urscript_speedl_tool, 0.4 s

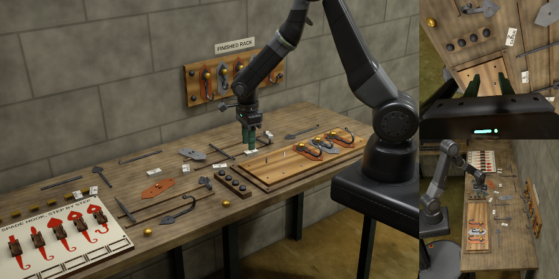R 97 653 1318, 0 100 0, -31 0 95, 42. Base. Camera 1572, -2 43 90, 100 5 0

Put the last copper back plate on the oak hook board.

speedl(in_tool([0.007, 0.001, -0.005, 0.00, 0.00, -0.09]), a=5)
rq_move(158)
set_base([0.000, 0.000, 0.000])
